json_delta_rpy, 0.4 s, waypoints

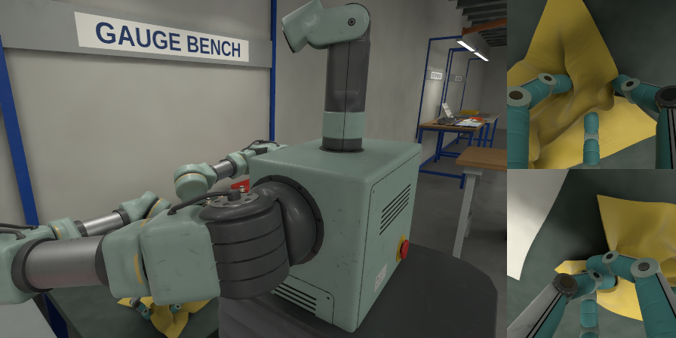R 419 -23 904, 0 -7 -100, 3 100 -7, 8, tips 0 20 134, 7 -2 138, -9 1 140. L 387 129 875, 0 -2 -100, 4 100 -2, 49, tips 0 34 147, 29 -16 147, -27 -16 147. Base. Camera -167 452 1372, 62 -74 -26, -77 -64 0

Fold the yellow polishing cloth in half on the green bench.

{"right": {"position": {"x": 0.6, "y": 0.0, "z": -0.2}, "grip": 0.00, "thumb": {"thumb_x": 0.0, "thumb_y": -0.3, "thumb_z": 0.0}, "index": {"index_x": -9.4, "index_y": -0.2, "index_z": -5.0}, "middle": {"middle_x": 13.9, "middle_y": -3.8, "middle_z": -8.3}}, "left": {"position": {"x": 0.4, "y": -0.5, "z": -2.8}, "rotation": {"roll": -0.3, "pitch": -0.1, "yaw": 0.0}, "grip": 0.00, "thumb": {"thumb_x": 0.0, "thumb_y": -27.3, "thumb_z": -11.7}, "index": {"index_x": -31.1, "index_y": 17.8, "index_z": -16.9}, "middle": {"middle_x": 30.6, "middle_y": 18.0, "middle_z": -17.6}}, "base": {"forward": 0.0, "left": -0.1, "turn_left": 0.0}}
